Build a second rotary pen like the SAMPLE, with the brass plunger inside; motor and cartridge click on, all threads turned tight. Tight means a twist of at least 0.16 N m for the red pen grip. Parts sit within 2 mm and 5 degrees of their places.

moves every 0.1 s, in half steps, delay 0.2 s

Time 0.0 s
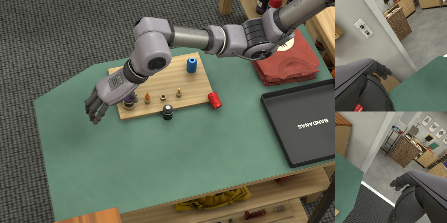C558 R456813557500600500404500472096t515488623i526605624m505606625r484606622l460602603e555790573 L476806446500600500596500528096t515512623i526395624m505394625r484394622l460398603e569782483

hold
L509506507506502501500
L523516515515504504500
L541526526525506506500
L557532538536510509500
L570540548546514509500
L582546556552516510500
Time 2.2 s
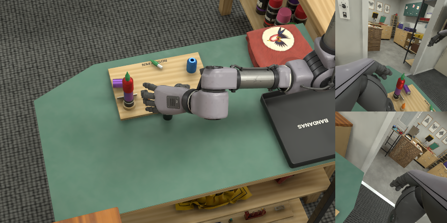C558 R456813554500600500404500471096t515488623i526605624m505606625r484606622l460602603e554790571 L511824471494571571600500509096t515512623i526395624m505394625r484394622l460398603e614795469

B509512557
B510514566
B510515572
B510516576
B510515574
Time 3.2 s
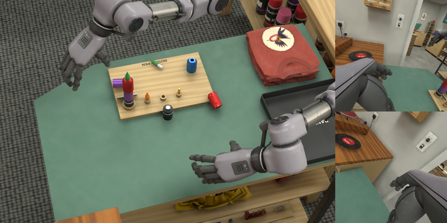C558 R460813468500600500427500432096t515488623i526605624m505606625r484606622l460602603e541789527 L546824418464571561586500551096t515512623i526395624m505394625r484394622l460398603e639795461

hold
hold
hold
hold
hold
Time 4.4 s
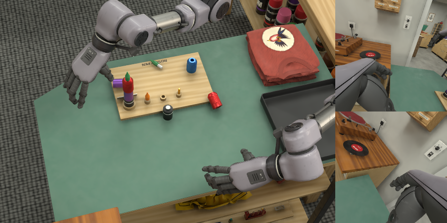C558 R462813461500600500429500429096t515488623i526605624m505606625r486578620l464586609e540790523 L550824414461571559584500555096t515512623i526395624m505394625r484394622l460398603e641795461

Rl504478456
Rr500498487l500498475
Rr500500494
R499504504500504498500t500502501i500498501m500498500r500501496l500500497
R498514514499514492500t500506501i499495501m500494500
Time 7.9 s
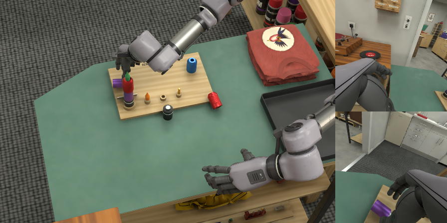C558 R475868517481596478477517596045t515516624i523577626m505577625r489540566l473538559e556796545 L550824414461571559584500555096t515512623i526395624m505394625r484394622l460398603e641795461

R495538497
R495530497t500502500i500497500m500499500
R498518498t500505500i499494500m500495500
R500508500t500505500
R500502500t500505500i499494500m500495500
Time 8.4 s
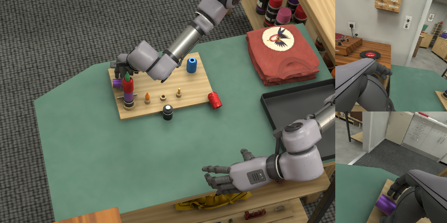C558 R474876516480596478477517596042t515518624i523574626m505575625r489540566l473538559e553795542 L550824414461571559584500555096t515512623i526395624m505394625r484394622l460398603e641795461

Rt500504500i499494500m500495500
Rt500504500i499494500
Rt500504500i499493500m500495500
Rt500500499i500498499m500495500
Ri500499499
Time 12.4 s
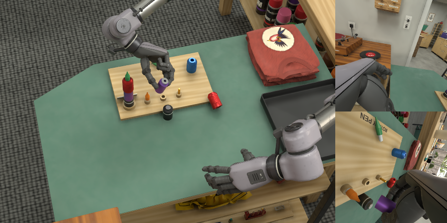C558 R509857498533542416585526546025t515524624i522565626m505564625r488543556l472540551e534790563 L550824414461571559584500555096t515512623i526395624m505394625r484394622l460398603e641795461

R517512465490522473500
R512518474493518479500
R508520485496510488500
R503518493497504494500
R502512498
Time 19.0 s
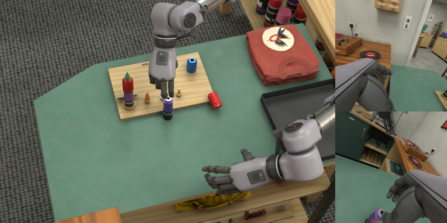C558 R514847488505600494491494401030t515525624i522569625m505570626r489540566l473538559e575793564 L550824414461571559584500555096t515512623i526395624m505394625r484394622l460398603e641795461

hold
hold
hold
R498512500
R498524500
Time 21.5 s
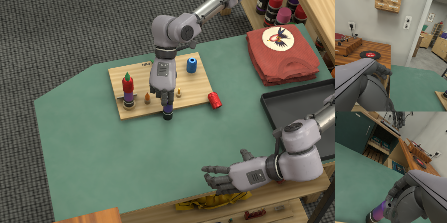C558 R513859488501600493493493400011t514532624i522560625m505558624r488541558l473539553e574793563 L550824414461571559584500555096t515512623i526395624m505394625r484394622l460398603e641795461

R514542512r500501499
R514542514505498495500
hold
hold
R512532510504500497500
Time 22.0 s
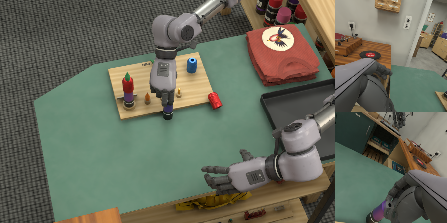C558 R513859488501600493493493400011t514533623i522560625m505558624r488542556l472540551e574793563 L549824414461571559584500555096t515512623i526395624m505394625r484394622l460398603e641795461

R509522507
R507512503502500500500
R502502500
R502498498500500500500
R500496498
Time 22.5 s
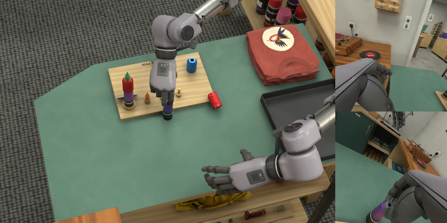C558 R513858488501600493493493400011t514533624i522560625m505558624r488542556l472540551e574794562 L550824414461571559584500555096t515512623i526395624m505394625r484394622l460398603e641796461

R500494500t506536483i498480492m500483491r500501499l500501499
R500492500t505528488i499484493m500487493
R500494500t505528489i499484494
hold
Rm500487494
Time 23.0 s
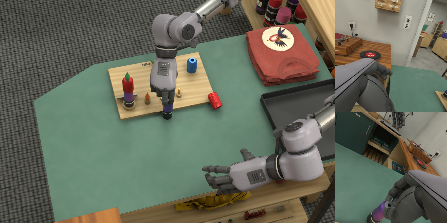C558 R513857488501600493493493400012t514532624i522560625m505558625r488543555l472540550e574793562 L550824414461571559584500555096t515512623i526395624m505394625r484394622l460398603e641795461

hold
hold
hold
hold
hold
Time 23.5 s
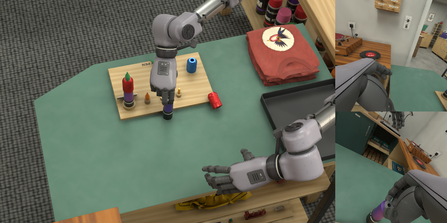C558 R513857488501600493493493400012t514532624i522560626m505558625r488543555l472540550e574793562 L550824414461571559584500555096t515512623i526395624m505394625r484394622l460398603e641795461

R498500500
R498502500500500498500
R498504498
R500506500
R500504500
hold
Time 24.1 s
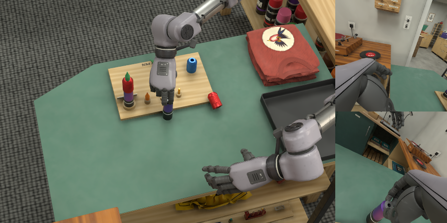C558 R513858488502600493493493400012t514532624i522560626m505558625r488543555l472540550e574794562 L550824414461571559584500555096t515512623i526395624m505394625r484394622l460398603e641795461

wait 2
Rt502522492i499488496m500490495
R500498500t501508498i500496499m500496499
Rt500499500i500501500m500501500
hold
Ri500501500
R500496500t500500499i500501500m500501500
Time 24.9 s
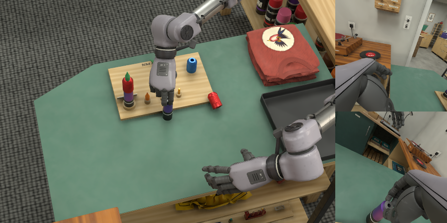C558 R513858488502600493493493400015t514530624i522562626m505559625r488543555l472540550e574794562 L550824414461571559584500555096t515512623i526395624m505394625r484394622l460398603e641795461

R500482500t500498500i500503500m500503500
R500466500t500494500i501506500m500508500r500499503l500499503
R502458498499500496500t500492501i501508500m500510500r500497506l501498505
R507458495499500492500t501494500m500508500r500498507l501497506
R518460487497500480500r500498506l500498505
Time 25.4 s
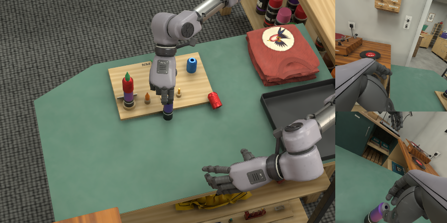C558 R513853488502600493493493400024t514526624i522566626m505565625r488542557l472540552e574793563 L550824414461571559584500555096t515512623i526395624m505394625r484394622l460398603e641795461

R531466479495500466500m500502500r500500505l500499504
R544462473493500453500r500500503
R556458467493500442500r500500502l500500502
R561450464494500434500
R563444462493498430500
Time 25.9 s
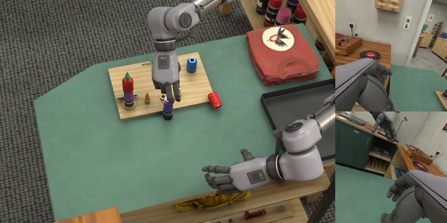C558 R522843483529595489490491401034t515522624i523571626m505571625r489540565l473537559e569794562 L550824414461571559584500555096t515512623i526395624m505394625r484394622l460398603e641795461

R563442460493498430500
R561446460495500430500
R557450463498500434500
R548456468499498439500
R540462471500498449500
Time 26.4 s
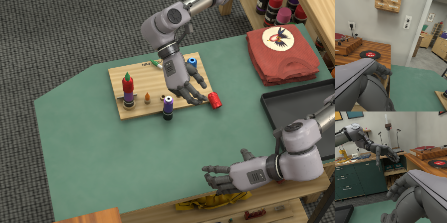C558 R540827473578561485486494401034t515522624i523571626m505572625r489540566l473537560e564795558 L550824414461571559584500555096t515512623i526395624m505394625r484394622l460398603e641795461

R530468475501500457500
R522476482501500467500
R516482487500498474500
R509490493
R504496497
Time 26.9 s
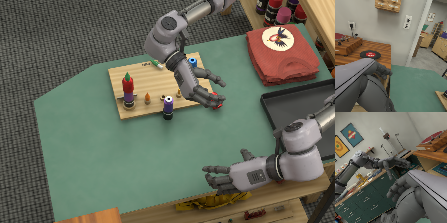C558 R549817466595527487486500401034t515522624i523571626m505572625r489540566l473537560e563796553 L550824414461571559584500555096t515512623i526395624m505394625r484394622l460398603e641795461

hold
hold
hold
B500496504
B501489512
B501480523
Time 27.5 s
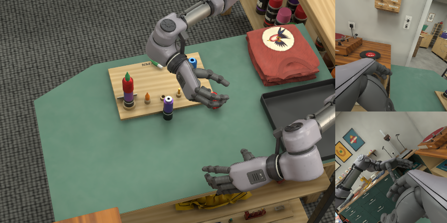C558 R550816466596523487487500401034t515522624i523571626m505572625r489540566l473537560e563796553 L550824414461571559584500555096t515512623i526395624m505394625r484394622l460398603e641795461

B502471533
B503463541
B504456549
B505450556
B506445562
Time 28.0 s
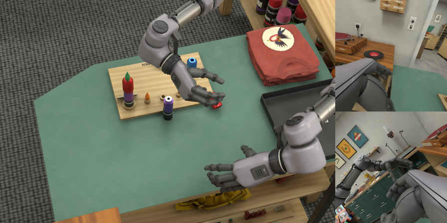C558 R545816469597523498498500400034t515522624i523571626m505572625r489540566l473537560e546796557 L551824417455571555577500564096t515512623i526395624m505394625r484394622l460398603e635795476

B507439570
B508435574
B509432577
B509428581
B510426584
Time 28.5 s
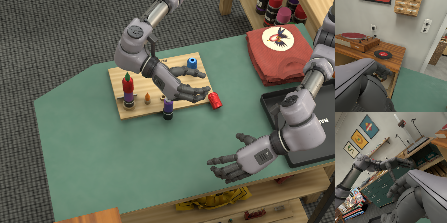C558 R533816473595523521522500402034t515522624i523571626m505572625r489540566l473537560e512796558 L551824424443571542560500580096t515512623i526395624m505394625r484394622l460398603e618795502

B510426584
B510427583
B509430581
B508433577
B508435574
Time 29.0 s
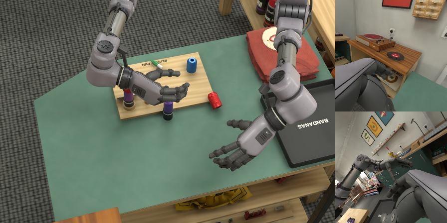C558 R517816473584523549550500413034t515522624i523571626m505572625r489540566l473537560e471796549 L548824432433571523533500594096t515512623i526395624m505394625r484394622l460398603e589795527

B507438570
B506443565
B505450557
B505456550
B504463542
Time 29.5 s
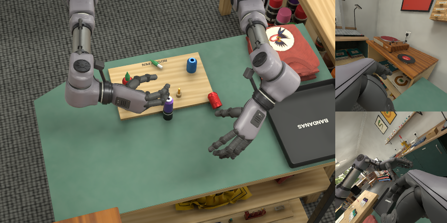C558 R504816470569523568570500429034t515522624i523571626m505572625r489540566l473537560e442796532 L544824438429571506508500600096t515512623i526395624m505394625r484394622l460398603e561795540

B502472532
B501480523
B501488514
hold
hold
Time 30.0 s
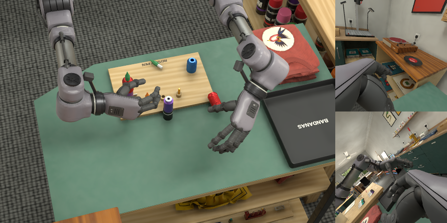C558 R498816467560523577579500438034t515522624i523571626m505572625r489540566l473537560e430796523 L542824441429571497495500600096t515512623i526395624m505394625r484394622l460398603e548795543

hold
hold
hold
hold
hold
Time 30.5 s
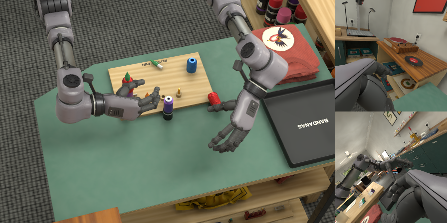C558 R498816467560523577579500438034t515522624i523571626m505572625r489540566l473537560e430796523 L542824441429571497495500600096t515512623i526395624m505394625r484394622l460398603e548795543

Lm500510500r500504501
Lm500534493r502523499l503512505
Lm500555471r505557480l509542503
Li500501500m500549457r504560455l513562480
Lm500527461r502539450l509548456
Ll504522456
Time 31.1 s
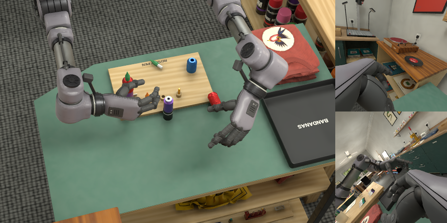C558 R498816467560523577579500438034t515522624i523571626m505572625r489540566l473537560e430796522 L542824441429571497495500600075t515512623i526395625m505448599r488449603l469441605e548795543

Lm500502493r500501488l500502475
Lm500501495r500500494
L499502504t500498501i499506501r500499496l500500497
L497512517502502500500t500495501i499510501m500500497
L493522531504506501500t500491501i499512501
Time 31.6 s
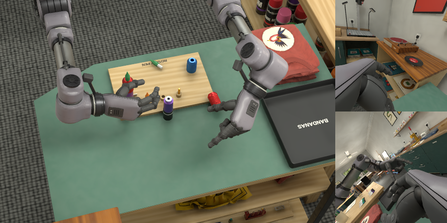C558 R498816467560523577579500438034t515522624i523571626m505572625r489540566l473537560e430796522 L542824441429571497495500600070t515512623i526397625m505457575r489460567l473462561e548795543

L489532548509508503500t500489501i499511500
L487540561510510502500t500488501i499511500
L483548575510512502500i499511500
L481552586510514502500t500496498i499511500
L480556590510514502500t500494499i499511500
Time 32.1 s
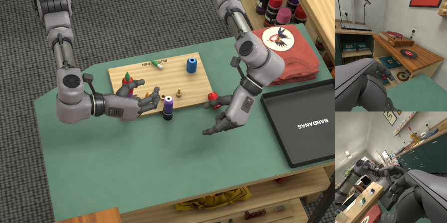C558 R498816467560523577579500439034t515522624i523571626m505572625r489540566l473537560e430796522 L539833455428569507503493600046t515497625i524416626m505457574r489460566l473463560e548795552

L480558590510514502500t500492500i499511500
L480558592513516504500t500490500i499511500
L482554594515514504500t500489500i499511500
L484548594515514504500t500491500i500505500
L483544588513512504500t500491500i500504500
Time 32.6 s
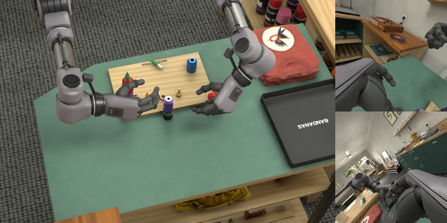C558 R498816467560523577579500439034t515522624i523571626m505572625r489540566l473537560e430796522 L534848480428566523516482597026t515485624i522433626m505457574r489460566l473463560e548793566

L484540577511510504500t500490500
L486538565510510502500t500495500i500502500
L486536553508508501500t501486497i499515495m500500498r500500498l500500498
L486530539504504501500t500499500i500500499m500500499r500500499l500500499
L486526526502502502500t499498500i500497500m500500501
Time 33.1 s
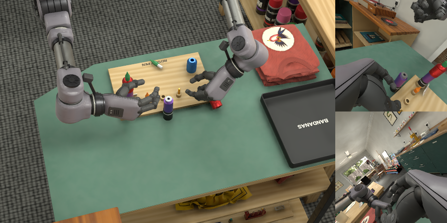C558 R498816467560523577579500439034t515522624i523571626m505572625r489540566l473537560e430796522 L530858499429561536525474593009t516473624i522440625m505456574r489460566l473463560e547791574

L490520516502502502500t500493498i500503499m500500499
L495512505t499501500i500496501m500500499
Lt500499500i500499500m500500501r500500501l500500501
Lt500504502i501494502m500500501
Lm500500501
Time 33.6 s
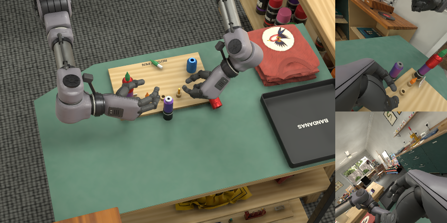C558 R498816467560523577579500438034t515522624i523571626m505572625r489540566l473537560e430796522 L528862503429560538526473593006t515469623i522439624m505457573r489460565l473463559e545791575

L498504502
L493518505500502498500
L487532506
L483538507500502500500
L485538508
L487532508
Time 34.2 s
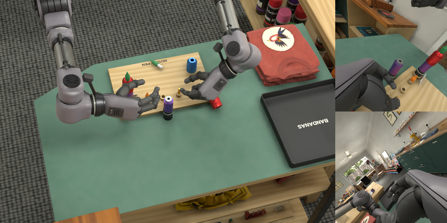C558 R498816467560523577579500439034t515522624i523571626m505572625r489540566l473537560e430796522 L526867504430560539527472592009t515471625i522437626m505457574r489460566l473463560e543792573

L489526506t500496500i500502500
L492516503t500493500i500505500
hold
Lt500494500i500505500
L500500500t500494500i500505500
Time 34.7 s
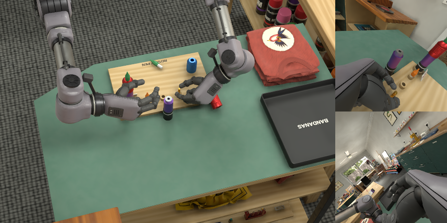C558 R498816467560523577579500438034t515522624i523571626m505572625r489540566l473537560e430796522 L523873506430560539528473592003t515466625i522440626m505457574r489460566l473463560e541792570

Lt500495500i500505500
Lt500498499i500502499
Lt501494498i500505498m500500499r500500499l500500499
Lt501492497i500507497m500500497r500500497l500500497
hold
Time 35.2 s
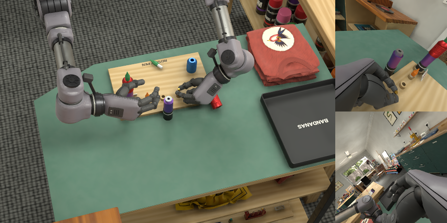C558 R498816467560523577579500438034t515522624i523571626m505572625r489540566l473537560e430796522 L523873506430560539527473592000t515462625i521444626m505457574r489460566l473463560e541792570

L500496500t501492497i499508497m500500497r500500497
L500486500m500500497r500500497l500500498
L500476500m500500497l500500498
L500470500t502493498m500500497r500500497l500500498
L500466500m500500497r500500497l500500498
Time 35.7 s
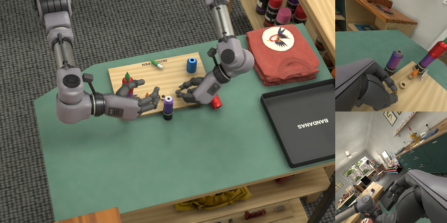C558 R498816467560523577579500438034t515522624i523571626m505572625r489540566l473537560e430796522 L523871506430560539527472592000t514461624i521444625m505456569r489460562l473463556e541792572

L500466500
L500472500m500499498r500499498l500499498
L500484500
hold
hold
